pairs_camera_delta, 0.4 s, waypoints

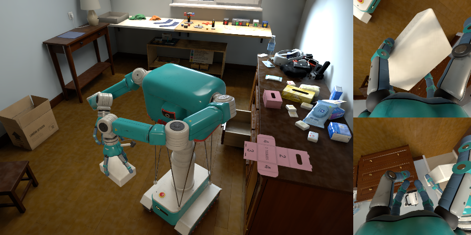R -364 124 1160, -2 100 -4, 37 -3 -93, 17, tips 0 -15 123, 96 0 108, 0 16 123, -17 0 123. L -270 222 1046, 5 92 39, 80 20 -57, 126, tips 0 98 105, 55 0 129, 0 -79 120, -49 0 129. Base. Camera 924, 0 -82 -58

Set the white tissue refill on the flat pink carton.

R: position x=+1 y=-1 z=+0 grip=-1 thumb thumb_x=+0 thumb_y=+1 thumb_z=+0 index index_x=+2 index_y=+0 index_z=-2 middle middle_x=+0 middle_y=-1 middle_z=+0 ring ring_x=+0 ring_y=+0 ring_z=+0 | L: position x=+1 y=-1 z=+0 rotation rx=+0.0 ry=+0.0 rz=+0.0 thumb thumb_x=+0 thumb_y=+0 thumb_z=+0 index index_x=-8 index_y=+0 index_z=+1 middle middle_x=+0 middle_y=+0 middle_z=+0 ring ring_x=+7 ring_y=+0 ring_z=+1 | base forward=+0 left=-5 turn_left=+4.9
